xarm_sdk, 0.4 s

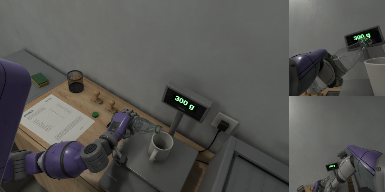R 297 -319 508, 46 75 -48, 88 -31 36, 96, tips 15 -12 123, 21 106 124, 4 106 125, -13 107 122. L 624 -13 179, 76 -17 -63, -64 -36 -67, 29, tips 15 -20 123, 21 -67 124, 4 -63 125, -12 -70 121. Camera 196 -206 792, 66 28 -70, 53 -83 16
right.set_servo_cartesian([297.0, -319.5, 508.1, 143.1, -53.3, 101.7])
right.set_gripper_position(850)
right.move_thumb(14.9, -12.0, 123.1)
right.move_index(21.1, 105.6, 124.2)
right.move_middle(3.9, 106.3, 125.3)
right.move_ring(-12.6, 106.7, 121.6)
left.set_servo_cartesian([623.6, -12.5, 178.8, -133.0, -22.8, -83.2])
left.set_gripper_position(260)
left.move_thumb(15.4, -20.4, 123.1)
left.move_index(20.7, -66.8, 124.5)
left.move_middle(3.5, -62.7, 125.2)
left.move_ring(-12.2, -70.1, 121.5)

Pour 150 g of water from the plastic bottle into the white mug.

right.set_servo_cartesian([296.5, -319.3, 508.3, 143.1, -53.4, 101.7])
left.set_servo_cartesian([622.8, -11.8, 179.5, -133.3, -22.8, -83.1])
left.set_gripper_position(125)
left.move_thumb(16.4, -41.4, 119.1)
left.move_index(20.7, -53.8, 121.5)
left.move_middle(4.5, -54.7, 122.2)
left.move_ring(-11.9, -67.8, 121.1)
